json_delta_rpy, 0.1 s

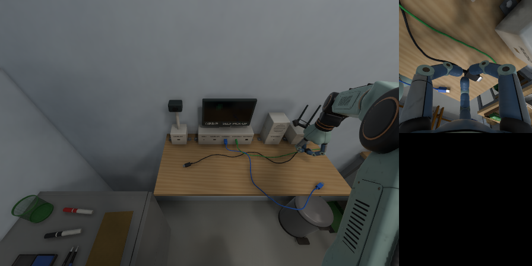R 485 -273 59, 0 -1 -100, 19 -98 1, 16, tips 0 -14 132, 15 7 134, -15 7 133. Base. Head 0 44. Camera 55 210 591, 72 0 -70, 0 -100 0

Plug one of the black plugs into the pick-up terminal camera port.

{"arm": {"position": {"x": 0.2, "y": 19.8, "z": 0.4}, "rotation": {"roll": 0.0, "pitch": 0.2, "yaw": 4.0}, "grip": 0.00}}
